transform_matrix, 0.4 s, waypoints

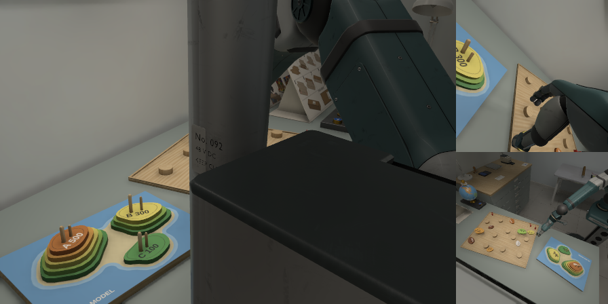R 350 623 130, 22 -2 -98, 16 99 1, 76, tips 16 1 124, 21 92 125, 4 92 125. Base. Camera -235 3 541, 66 64 -40, 70 -71 3
matrix: -0.962 0.159 0.220 0.350 0.159 0.987 -0.021 0.623 -0.220 0.015 -0.975 0.130; gripper: 0.076; thumb: 0.016 0.001 0.124; index: 0.021 0.092 0.125; middle: 0.004 0.092 0.125
base: 0.000 0.000 0.000

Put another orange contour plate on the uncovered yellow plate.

matrix: -0.963 0.158 0.219 0.349 0.158 0.987 -0.019 0.623 -0.219 0.016 -0.976 0.130; middle: 0.004 0.093 0.125
base: 0.015 0.000 0.009
